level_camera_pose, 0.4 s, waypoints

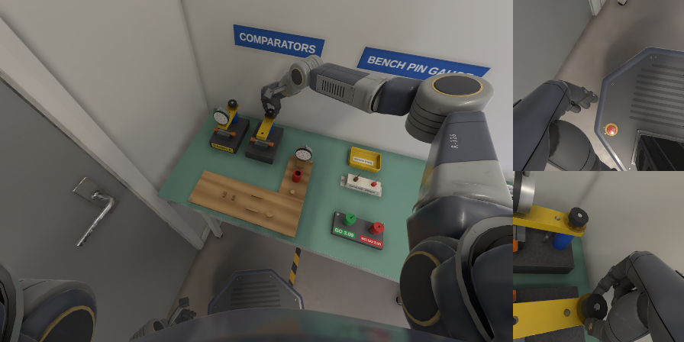R 49 525 580, 0 100 0, -59 0 81, 14, tips 11 26 124, 16 65 125, 7 44 65, -10 41 58, -22 40 52. L -211 916 -80, 58 74 -34, 51 -66 -55, 96, tips 15 12 123, 21 -106 124, 4 -106 125, -13 -107 122, -28 -104 102. Base. Head -4 58. Camera 1512, 0 85 53, 100 0 0
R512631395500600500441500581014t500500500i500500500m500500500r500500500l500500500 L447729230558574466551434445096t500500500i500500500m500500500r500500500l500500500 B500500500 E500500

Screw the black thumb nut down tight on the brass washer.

R512631395500600500483500598000t510530489i504471488m500501497r500500499l500501499
